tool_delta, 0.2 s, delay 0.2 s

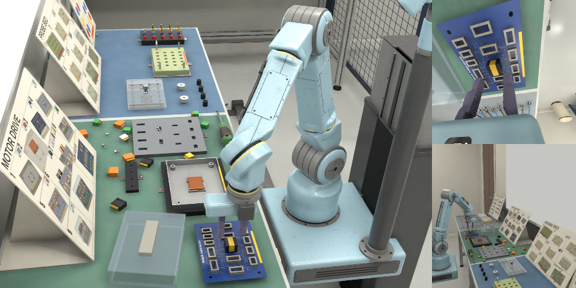R 80 783 880, 0 100 0, 99 0 15, 35. Base. Camera 852, 2 54 84, 100 -4 0

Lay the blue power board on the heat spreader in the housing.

R501498529500500499500
